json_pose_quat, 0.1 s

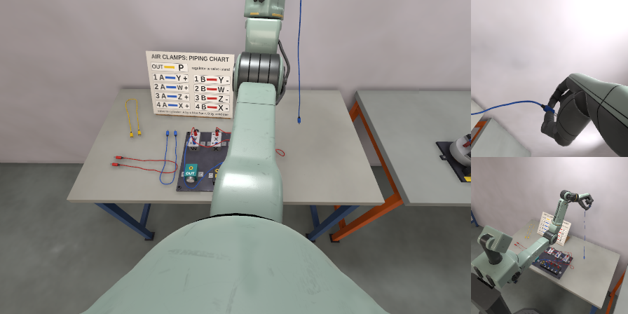R 834 -225 678, 15 -72 -68, 97 -4 26, 1, tips 23 41 128, 25 68 130, 8 54 76, -13 52 67. Base. Head 0 56. Camera 101 0 811, 56 0 -83, 0 -100 0
{"arm": {"position": [0.834, -0.225, 0.678], "rotation": [0.348, 0.696, 0.597, -0.193], "gripper": 0.001, "thumb": [0.023, 0.041, 0.128], "index": [0.025, 0.068, 0.130], "middle": [0.008, 0.054, 0.076], "ring": [-0.013, 0.052, 0.067]}, "base": [0.000, 0.000, 0.000], "head": [0.001, 0.977]}

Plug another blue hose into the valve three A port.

{"arm": {"position": [0.834, -0.225, 0.716], "rotation": [0.350, 0.696, 0.597, -0.191], "gripper": 0.000, "thumb": [0.026, 0.050, 0.124], "index": [0.026, 0.059, 0.125]}}
